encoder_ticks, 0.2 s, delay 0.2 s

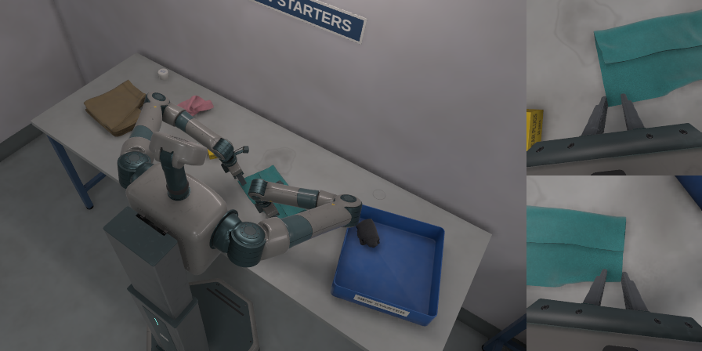R joints 73 26 -104 133 -128 99 -42, 435 -112 36, 27 -15 -95, -47 -88 0, 34. L joints 77 41 -105 125 52 -69 65, 519 132 32, 27 -15 -95, -47 -88 0, 32. Torso joints 756. Base. Camera -419 -627 1565, 52 35 -78, 58 -81 2
2874,2345,864,3563,587,3174,1566,34,2926,2509,855,3471,2634,1264,2789,32,756,0,0,2048

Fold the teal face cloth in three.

2866,2347,858,3555,574,3167,1562,31,2916,2507,853,3463,2623,1270,2788,32,756,0,0,2048
